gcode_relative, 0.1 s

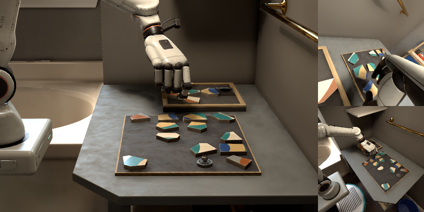R 591 50 73, 1 0 -100, 50 -87 0, 27, tips 23 33 155, 23 101 160, 9 62 104, -14 57 93, -30 55 84. Base. Camera 520 -1418 535, 2 95 -32, 100 -2 0

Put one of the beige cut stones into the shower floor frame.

G91 G1 X-4.5 Y-8.6 Z-1.6 A0.1 B0.0 C-3.1 S24.4
M100 (thumb) 0.2 3.9 -2.0
M100 (index) 0.4 -4.7 -1.4
M100 (middle) 0.0 0.8 -4.0
M100 (ring) -0.2 -0.1 -2.5
M100 (little) 0.3 1.0 -2.4
